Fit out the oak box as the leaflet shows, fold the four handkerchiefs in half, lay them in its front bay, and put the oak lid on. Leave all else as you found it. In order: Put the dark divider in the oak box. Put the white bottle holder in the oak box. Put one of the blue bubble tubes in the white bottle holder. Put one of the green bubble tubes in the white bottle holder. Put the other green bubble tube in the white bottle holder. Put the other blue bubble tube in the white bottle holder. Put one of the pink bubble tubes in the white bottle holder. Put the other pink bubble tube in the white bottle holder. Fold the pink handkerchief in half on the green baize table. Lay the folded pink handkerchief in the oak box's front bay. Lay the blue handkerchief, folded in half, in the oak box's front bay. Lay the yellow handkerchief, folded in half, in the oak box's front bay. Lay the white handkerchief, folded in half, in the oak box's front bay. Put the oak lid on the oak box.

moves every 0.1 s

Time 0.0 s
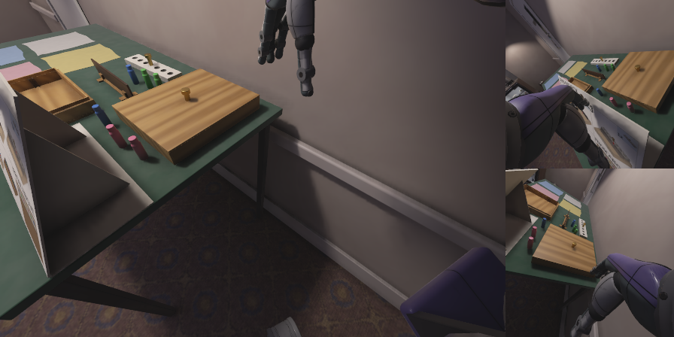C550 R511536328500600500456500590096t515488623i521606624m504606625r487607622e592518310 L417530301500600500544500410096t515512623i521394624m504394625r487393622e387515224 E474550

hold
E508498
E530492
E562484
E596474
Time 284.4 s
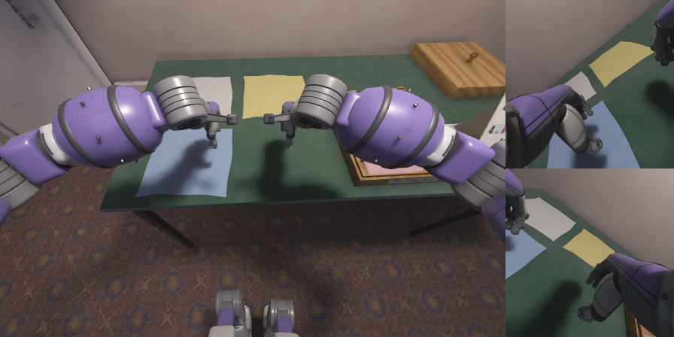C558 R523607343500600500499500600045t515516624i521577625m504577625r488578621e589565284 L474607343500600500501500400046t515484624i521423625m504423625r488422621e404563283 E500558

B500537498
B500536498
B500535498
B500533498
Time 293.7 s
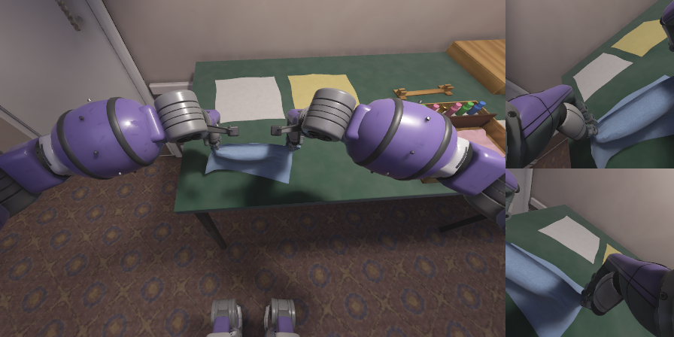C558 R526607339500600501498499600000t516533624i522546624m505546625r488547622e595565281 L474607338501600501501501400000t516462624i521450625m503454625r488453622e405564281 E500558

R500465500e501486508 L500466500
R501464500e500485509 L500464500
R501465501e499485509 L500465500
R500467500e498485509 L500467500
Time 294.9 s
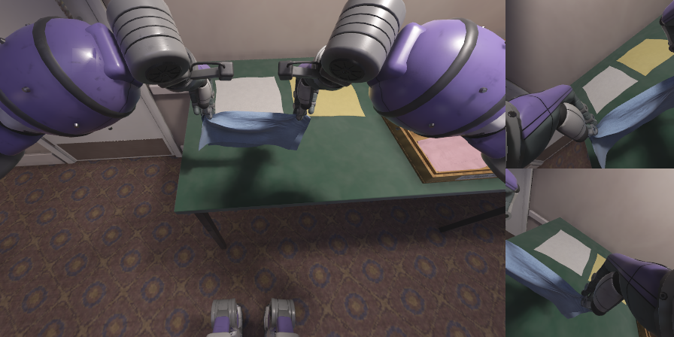C558 R526580339500600501498499600000t516533624i522546624m505546625r488547622e595554287 L475580338500600501501501400000t516462624i521450625m503454625r488453622e406553288 E500558

hold
hold
hold
hold
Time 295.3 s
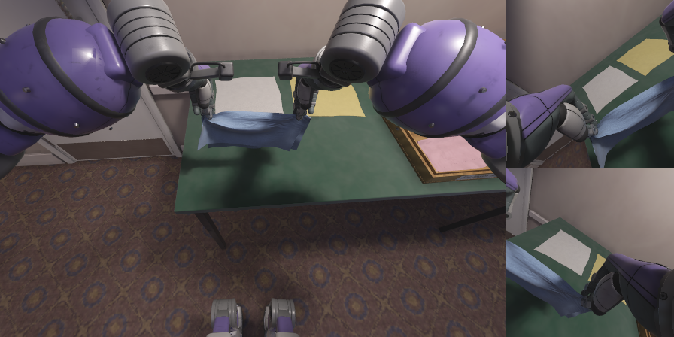C558 R526580339500600500498499600000t516533624i522546624m505546625r488547622e595554287 L475580338500600501501501400000t516462624i521450625m503454625r488453622e406553288 E500558

hold
hold
hold
hold
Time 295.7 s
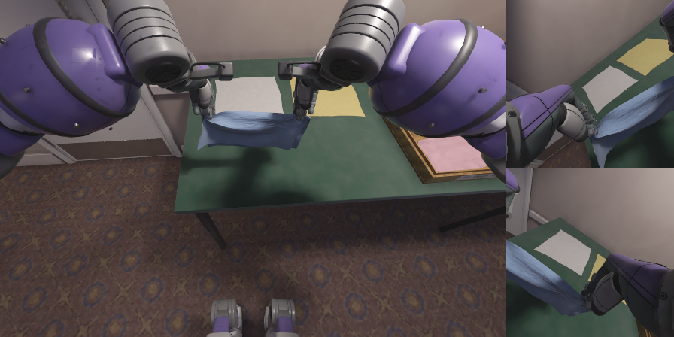C558 R526580339500600500498500600000t516533624i522546624m505546625r488547622e595554287 L475580338500600501501501400000t516462624i521450625m503454625r488453622e406553287 E500558

hold
hold
hold
hold
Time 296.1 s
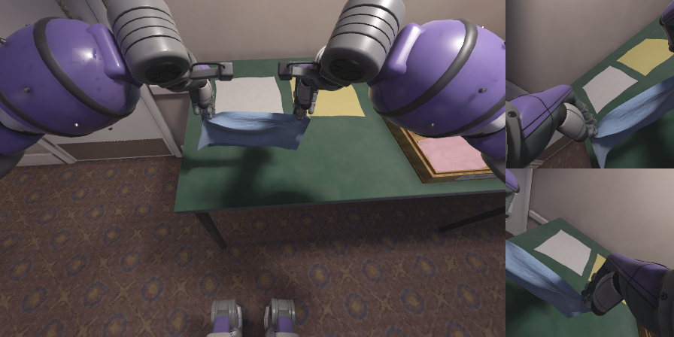C558 R526581339500600500498500600000t516533624i522546624m505546625r488547622e595554287 L475580338500600501501501400000t516462624i521450625m503454625r488453622e406553287 E500558

hold
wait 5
B500499500
B500497500
B500495500
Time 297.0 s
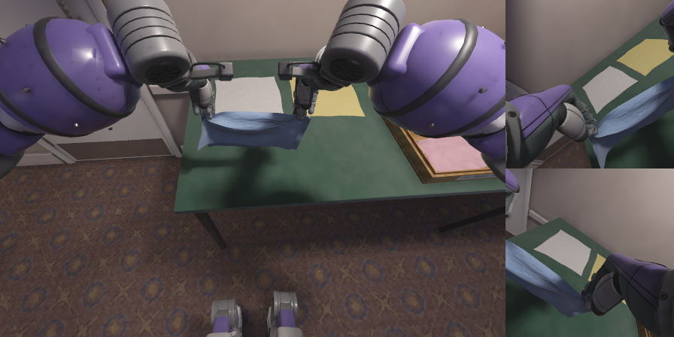C558 R526580339500600500498500600000t516533624i522546624m505546625r488547622e595554287 L475580338501600501501501400000t516462624i521450625m503454625r488453622e406553288 E500558

B500493501
B500490501
B500488501
B500486501
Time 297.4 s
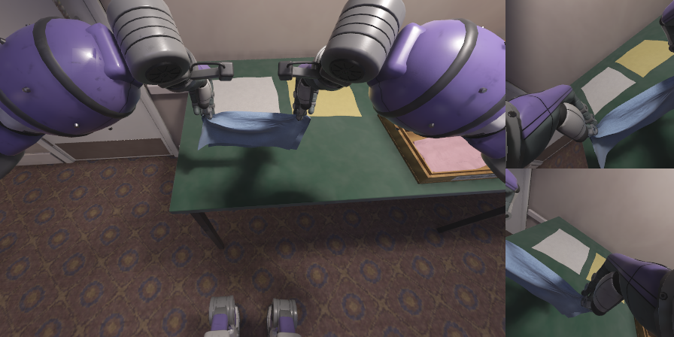C558 R526580339500600500498500600000t516533624i522546624m505546625r488547622e595554287 L475580338501600501501501400000t516462624i521450625m503454625r488453622e406553288 E500558

B500485501
B500483502
B500481502
B500479502
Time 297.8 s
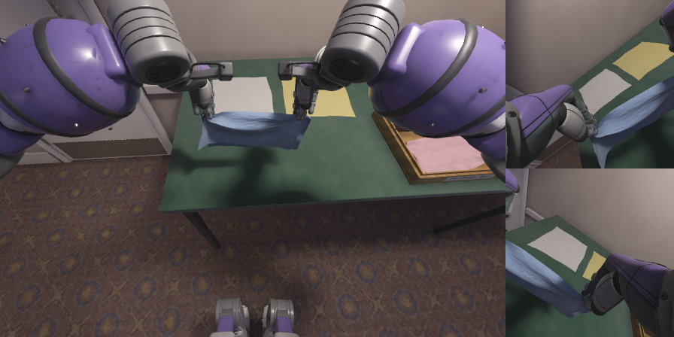C558 R526580339500600500498500600000t516533624i522546624m505546625r488547622e595554287 L475580338500600501501501400000t516462624i521450625m503454625r488453622e406553288 E500558

B500476502
B500474502
B499473502
B499472502
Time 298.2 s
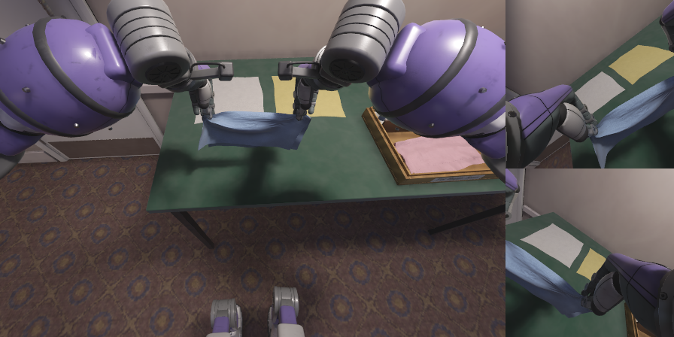C558 R526581339500600500498500600000t516533624i522546624m505546625r488547622e595554287 L475580338501600501501501400000t516462624i521450625m503454625r488453622e406553287 E500558

B500471503
B500469503
B500467503
B500465503
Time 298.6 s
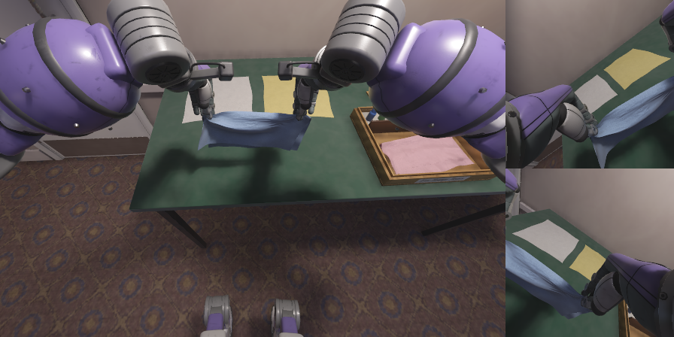C558 R527581339500600500498500600000t516533624i522546624m505546625r488547622e595554287 L475580338501600501501501400000t516462624i521450625m503454625r488453622e406553287 E500558

B500465503
B500464503
B500463503
B500462503
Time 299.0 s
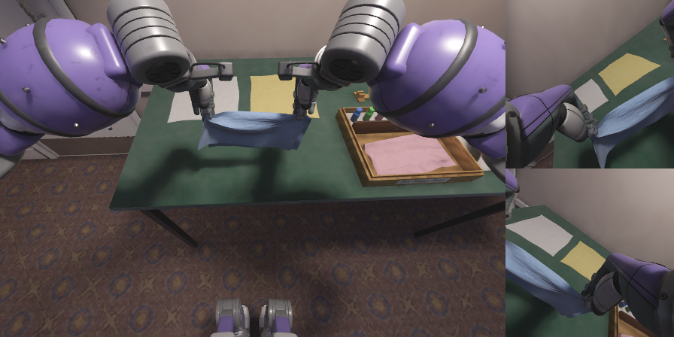C558 R526581339500600500498500600000t516533624i522546624m505546625r488547622e595554287 L475580338500600501501501400000t516462624i521450625m503454625r488453622e406553287 E500558

B500461503
B500459504
B500460504
B499459503
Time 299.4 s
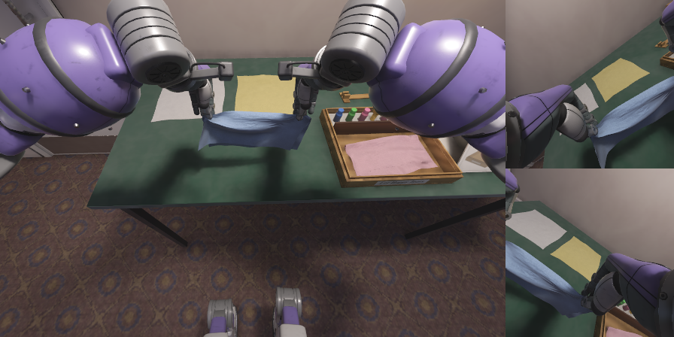C558 R526581339500600500498500600000t516533624i522546624m505546625r488547622e595554287 L474580338500600501501501400000t516462624i521450625m503454625r488453622e405553287 E500558

B499459503
B500459504
B500458504
B500457504
